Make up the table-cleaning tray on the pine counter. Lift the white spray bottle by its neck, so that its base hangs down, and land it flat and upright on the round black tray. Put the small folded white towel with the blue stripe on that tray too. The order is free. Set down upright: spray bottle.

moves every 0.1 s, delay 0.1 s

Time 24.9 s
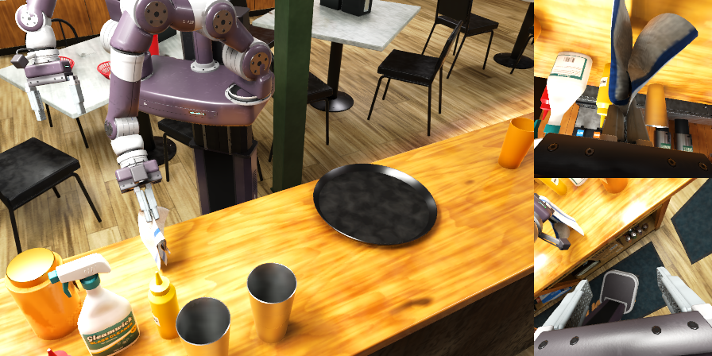C539 R370637482516592463401515495094e392534539 L432670421532568434590500543007e437569477

hold
hold
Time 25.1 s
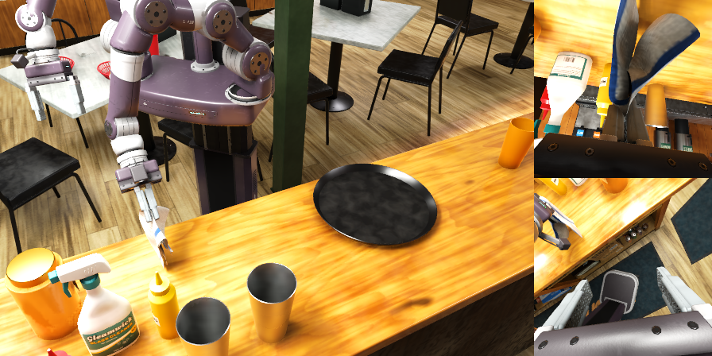C539 R370637482516592463401515495094e392534539 L432670421532568434590500543007e437569477

L501501501
hold
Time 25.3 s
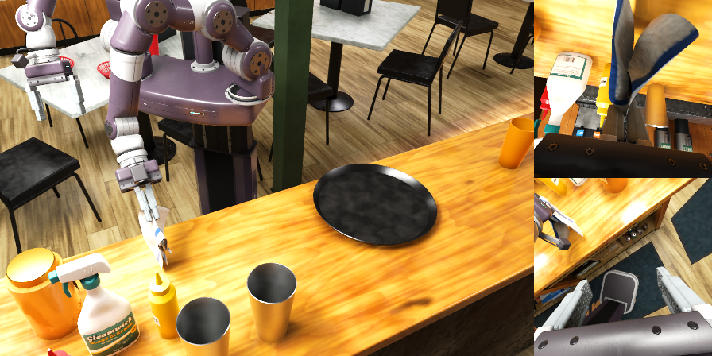C539 R370637482516592463401515495094e392534539 L432670421532568434590500543007e437569477

hold
hold
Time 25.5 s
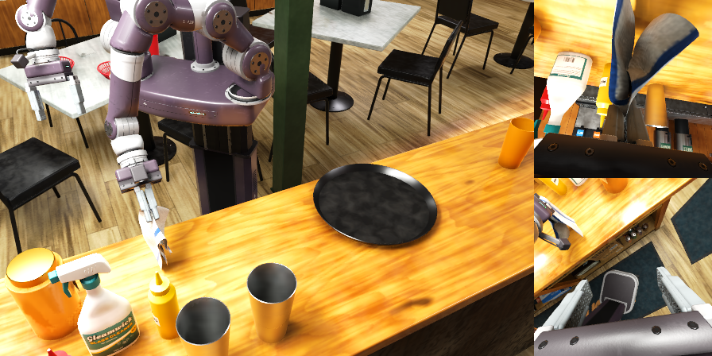C539 R370637482516592463401515495094e392534539 L432670421532568434590500543007e437569477

hold
hold
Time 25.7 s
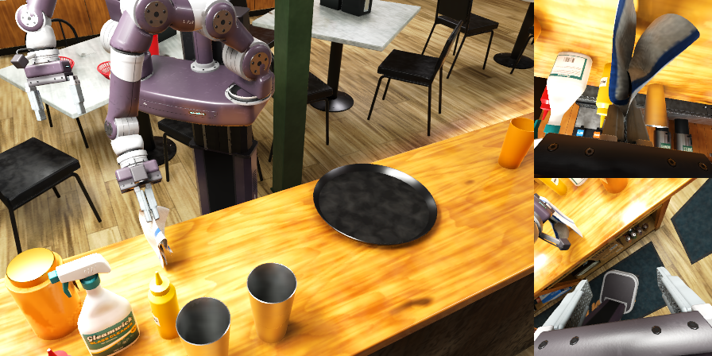C539 R370637482516592463401515495094e392534539 L432670421532568434590500543007e437569477

hold
hold
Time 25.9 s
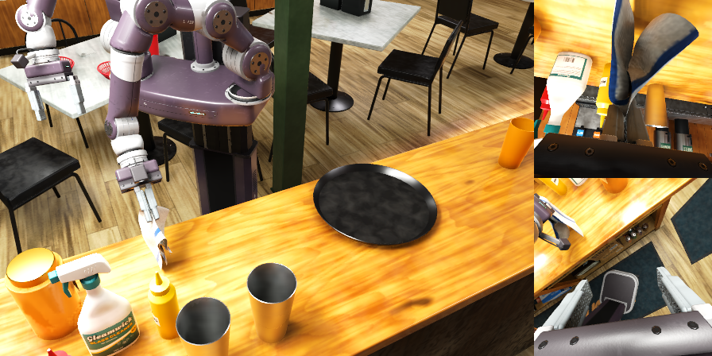C539 R370637482516592463401515495094e392534539 L432670422532568434590500543007e437569477

hold
hold
